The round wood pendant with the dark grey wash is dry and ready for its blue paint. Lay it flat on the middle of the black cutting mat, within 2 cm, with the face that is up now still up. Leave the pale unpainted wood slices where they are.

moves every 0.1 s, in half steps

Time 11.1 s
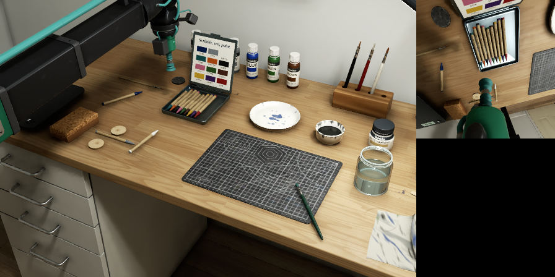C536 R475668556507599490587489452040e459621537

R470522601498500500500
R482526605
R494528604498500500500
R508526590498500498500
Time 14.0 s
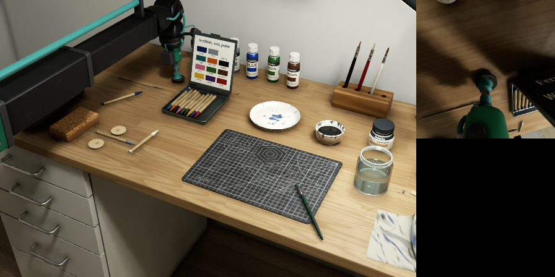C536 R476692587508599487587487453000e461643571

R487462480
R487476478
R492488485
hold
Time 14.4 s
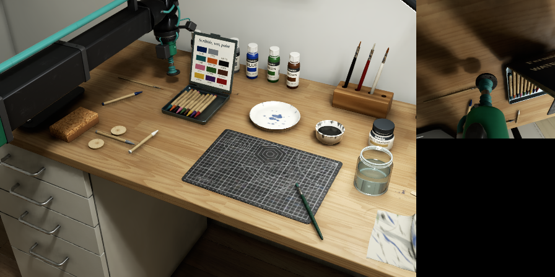C536 R474686583508599487587487453000e458638567

hold
hold
R492492481502500500500
R486486456
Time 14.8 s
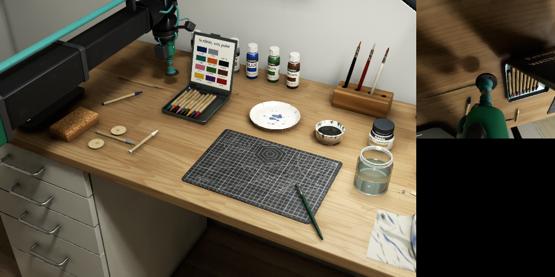C536 R473685580508599487587487453000e458637566

R489478432504500503500
R501476417
R521480406502500502500
R541484403502500502500
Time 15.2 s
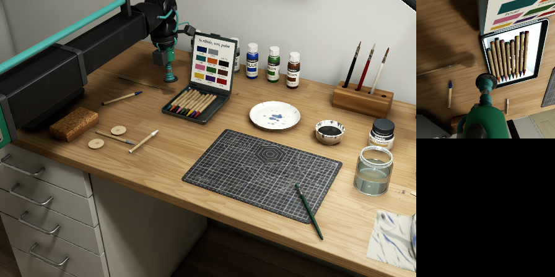C536 R475680562506599489587489452000e458633548

R555488407504500503500
R560492411
R567498410502500500500
R566502412502500500500
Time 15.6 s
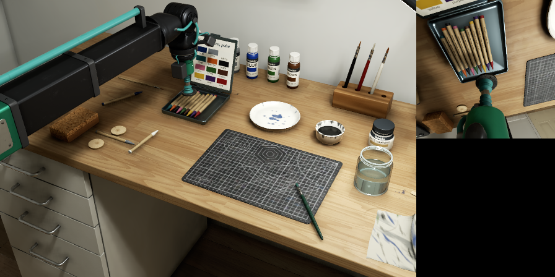C536 R488679542505600492587491452000e469631529

R567506410502500502500
R565508410504500503500
R562512412
R563516408502500500500
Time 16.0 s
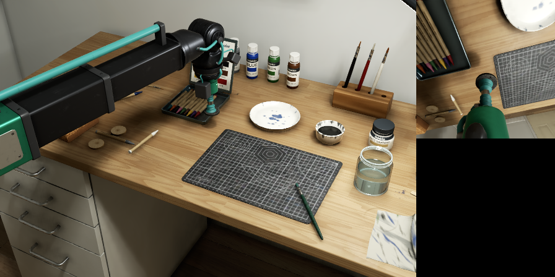C536 R502681522504600494588494452000e482633510

R560518411502500502500
R560522413502500502500
R562524414502500500500
R562524416504500501500
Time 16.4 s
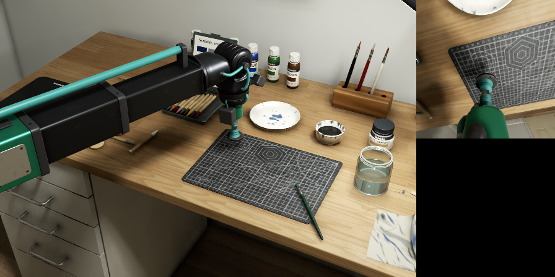C536 R514685505503600496588496452000e494637492

R555522421504500503500
R550520430
R542520443502500502500
R532520456
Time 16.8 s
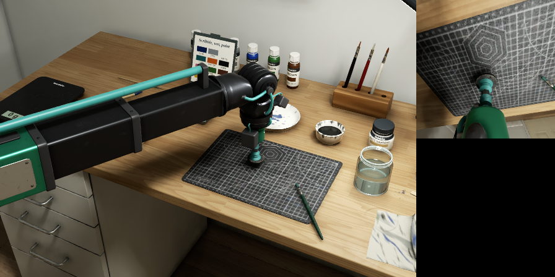C536 R526690489501600498588499452000e504641477

R520518468504500501500
R513516482
R505514491
R502512498
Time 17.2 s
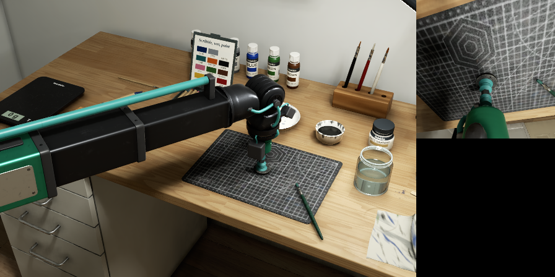C536 R529694485501600500588499452000e507644472

hold
R500502500500500502500
hold
hold
R500502500500500500530
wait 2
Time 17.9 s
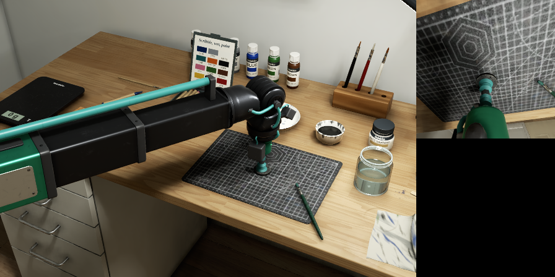C536 R529694485500600500588500452000e507645472

hold
hold
hold
hold
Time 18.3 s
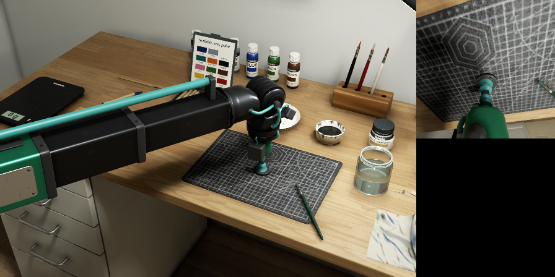C536 R529694485500600500588500452040e507645472

hold
hold
hold
R500492500
R500478500
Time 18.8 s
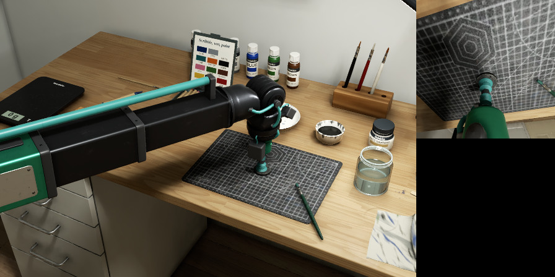C536 R529693485500600500588500452040e507644472

R500458500
R500438500
R500426500
R500422500
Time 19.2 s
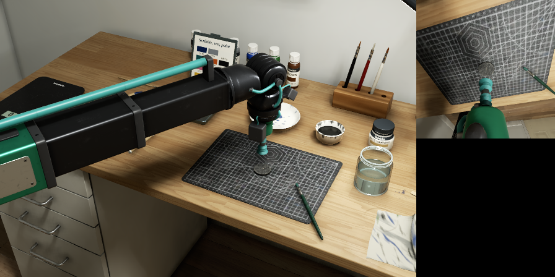C536 R529679485500600500588500452040e507633472

R500426500
R500438500
R500460500
R500484500
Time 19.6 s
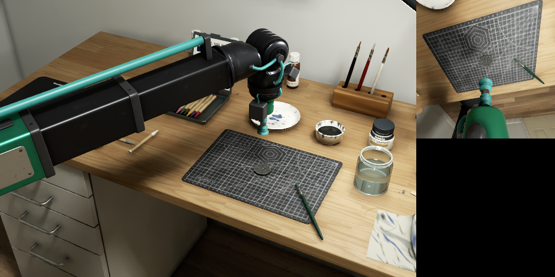C536 R528668485500600500588500452040e507622472

hold
hold
hold
hold
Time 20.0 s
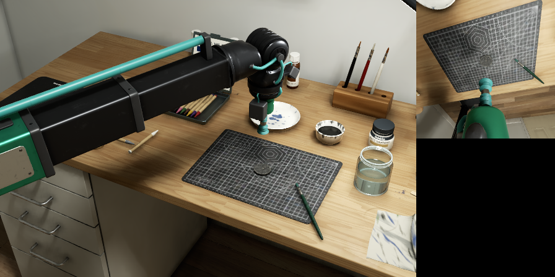C536 R529668485500600500588500452040e507622472

hold
hold
hold
hold
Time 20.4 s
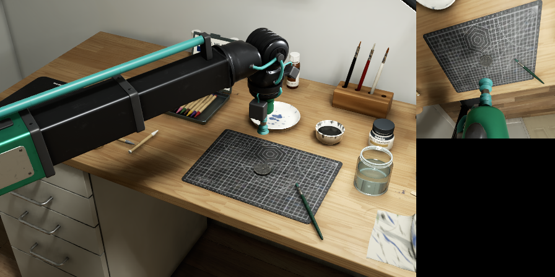C536 R529668485500600500588500452040e507622472

done
